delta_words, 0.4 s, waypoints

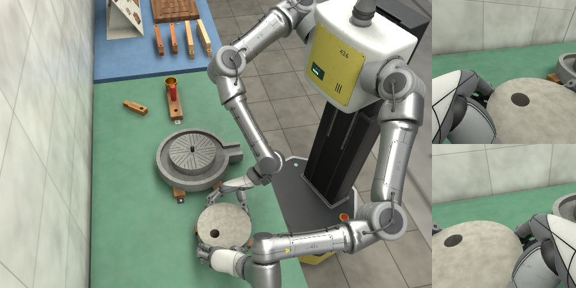R 47 1086 616, -17 77 -61, -96 0 26, 104, tips 7 -21 129, 20 121 131, 5 115 135, -11 113 132. L 31 1083 505, 2 77 64, 100 0 -2, 104, tips 8 19 130, 18 -120 132, 5 -114 135, -11 -113 131. Base. Camera 1143, 1 76 65, 100 -1 0

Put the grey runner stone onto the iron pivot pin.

R left 2 up 5 near 12 tipaway 0t504530508i510477507m502496501r500500500 L up 2 away 16 tipaway 1 cw 1t503475507i512521507m502503501 B500500500
